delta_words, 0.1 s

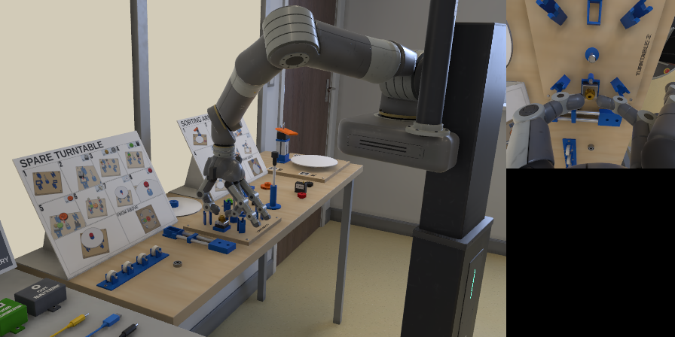R -73 498 1307, -1 100 0, 88 1 -47, 19, tips 0 -22 158, 30 124 157, 0 20 160, -30 124 158. Base. Camera 1356, 1 27 96, 100 -3 0

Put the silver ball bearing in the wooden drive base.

R up 11 open 2t500498500i500500500m500502499r500501499 B500500500
